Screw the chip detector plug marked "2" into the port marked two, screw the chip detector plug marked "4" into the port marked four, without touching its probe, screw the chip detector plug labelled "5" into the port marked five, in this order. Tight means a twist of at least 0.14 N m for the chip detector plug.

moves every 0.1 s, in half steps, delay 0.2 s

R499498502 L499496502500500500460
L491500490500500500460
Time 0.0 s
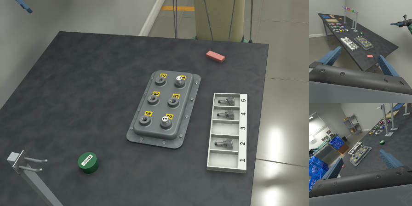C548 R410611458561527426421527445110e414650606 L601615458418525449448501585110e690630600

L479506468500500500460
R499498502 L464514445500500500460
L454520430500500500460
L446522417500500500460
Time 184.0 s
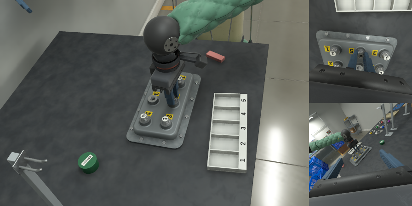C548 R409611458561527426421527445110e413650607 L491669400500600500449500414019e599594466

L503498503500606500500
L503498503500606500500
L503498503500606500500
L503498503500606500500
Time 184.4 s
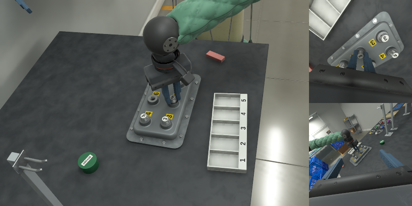C548 R409611458561527426421527445110e413650607 L491669400500600500403500474019e599590464

L503498503500608500500
L503498503500608500500
L503498503500606500500
L503498503500606500500
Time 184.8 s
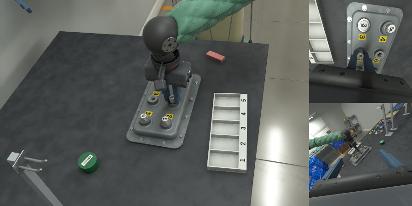C548 R409611458561527426421527445110e413650607 L491669400500600500413500549019e599586462

L505498503500606500500
L505498503500606500500
L505498503500606500500
L505498503500608500500
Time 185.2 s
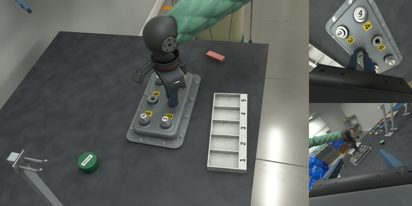C548 R409611458561527426421527445110e413650607 L491669400500600500472500596019e599582461

L505498503500606500500
L505498503500604500500
L504498501500606500500
L504498501500596500500
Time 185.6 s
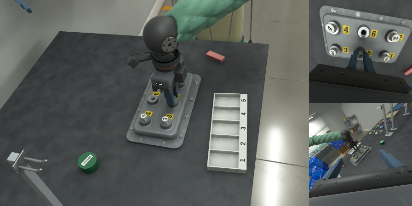C548 R409611458561527426421527445110e413650607 L491669400500600500547500588019e599579460

L504498501500586500500
L504498501499574498500
L504498501500560500500
L504498501500548500500
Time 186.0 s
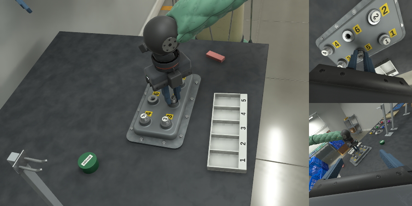C548 R409611458561527426421527445110e413650607 L491669400500600500592500539019e598577459

L504498501500542500500
L504498501500536500500
L504498501499534498500
L502498501499528498500
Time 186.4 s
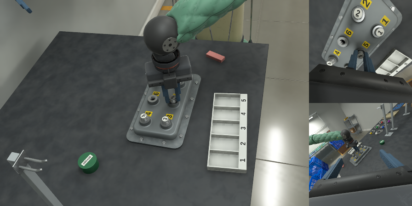C548 R409611458561527426421527445110e413650607 L491669400500600500600500506019e598576458

L502496501500522500500
L502496501500514500500
hold
hold
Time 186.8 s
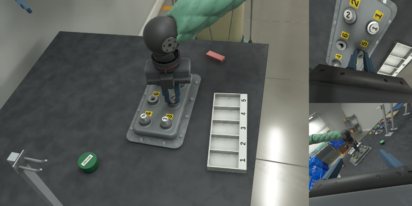C548 R409611458561527426421527445110e413650607 L491669400500600500599500488019e598575458

L502496501500502500521
hold
hold
hold
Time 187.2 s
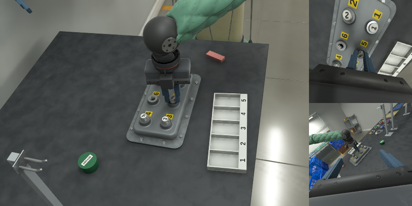C548 R409611458561527426421527445110e413650607 L491669400500600500599500487021e598575458

hold
L503486503498500501500
L503470503497500503500
L505450505493500504500
L508438508488500508500
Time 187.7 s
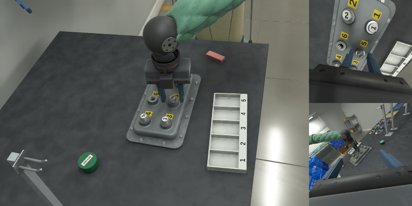C548 R409611458561527426421527445110e413650607 L491669400500600500599500486040e598575458

L513426517480500512500
L518420528476500513500
L524418541473500516500
L528422550473500516500
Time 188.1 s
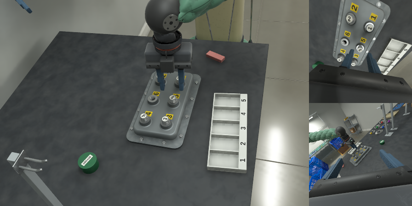C548 R409611458561527426421527445110e413650607 L492657402495599491599504486040e608569457

L532434556477500515500
L532448556480500512500
L527464547484500509500
L520476534489500507500
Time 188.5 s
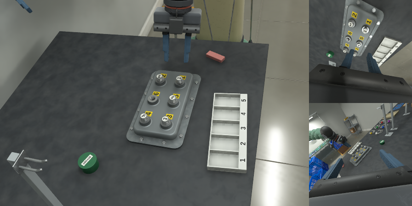C548 R410611458561527426421527445110e413650607 L497641412485595472598511484040e626562459

L513484524493500504500
R501498502 L508490514
L503494510498500501500
hold
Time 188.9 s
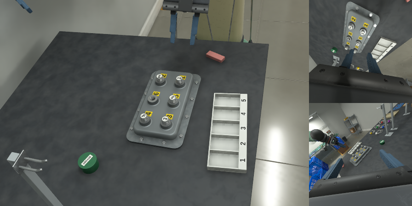C548 R410611458561527426421527445110e413650607 L502636419480591463598515483040e635561461

hold
hold
L502498501
hold
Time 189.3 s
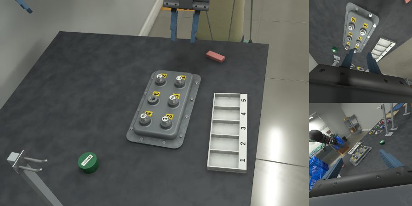C548 R410611458561527426421527445110e413650607 L502635420480591463597515483040e636561461

hold
L501498502
hold
hold
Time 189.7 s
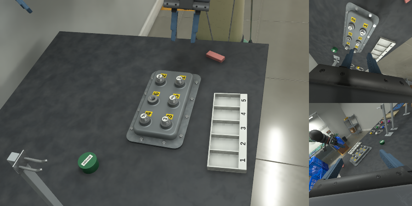C548 R410611458561527426421527445110e413650607 L502635420480591463597515483040e636561461

hold
hold
hold
hold
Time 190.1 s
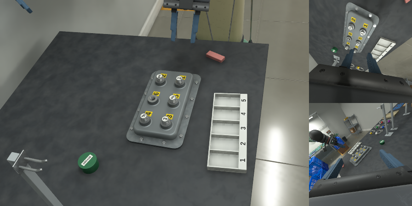C548 R410611458561527426421527445110e413650607 L502636420480591463597515483040e636561461

done
